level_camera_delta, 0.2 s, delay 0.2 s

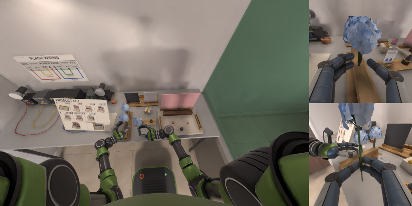R -116 770 328, -83 25 50, 52 -2 86, 2, tips 0 -9 144, 12 10 145, -12 10 146. L -256 807 389, 19 23 95, 98 -1 -19, 29, tips 0 24 146, 12 -22 146, -12 -22 146. Base. Camera 1669, 0 80 60, 100 0 0

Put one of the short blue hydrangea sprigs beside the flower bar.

R500500500500500500498t500510496i500492497m500492497 L504505523499500501501i500500500m500500500 B500500500
